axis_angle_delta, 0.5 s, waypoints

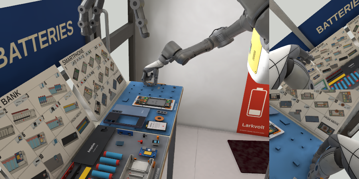R 577 -248 869, 1 19 -98, 98 19 5, 0, tips 18 42 122, 19 61 124, 7 47 73, -11 44 66. L 483 505 1346, 0 0 -100, -100 0 0, 104, tips 9 10 133, 25 -112 135, 6 -113 135, -11 -113 131. Base. Camera 299 1016 1464, 25 -87 -43, -96 -27 -1

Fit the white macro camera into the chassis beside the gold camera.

right position: 0.0 0.0 1.4; thumb: 0.1 0.5 -0.2; index: 0.1 -0.4 -0.2; middle: 0.0 0.0 0.0; ring: 0.0 0.1 -0.1
left position: 0.0 0.0 0.0
base: 0.0 0.0 0.0
